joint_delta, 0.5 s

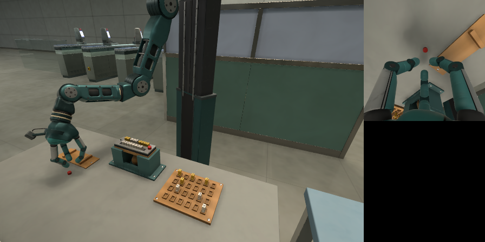R joints -6 20 80 24 -67 143, 541 88 63, -1 1 -100, -77 -64 1, 26, tips 0 -21 153, 18 11 153, -18 11 153. Torso joints 813. Base. Camera 526 756 486, -53 -73 -43, -81 58 2

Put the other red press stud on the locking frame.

R504510464491540505501t500500500i500500500m500500500 B500500500
